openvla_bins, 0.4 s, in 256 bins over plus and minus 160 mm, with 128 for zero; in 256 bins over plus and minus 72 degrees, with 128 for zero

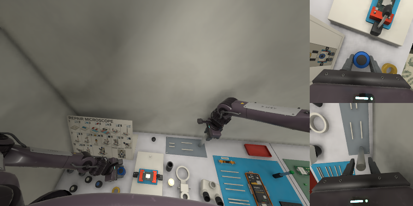R 333 208 714, 0 67 74, 9 -74 67, 41. L -211 432 706, 34 58 74, 17 73 -66, 45. Base. Head 5 48. Camera 836, 0 -67 -74

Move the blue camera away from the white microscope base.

128 128 128 128 128 128 78 128 128 128 128 128 128 159 128 128 128 128 128
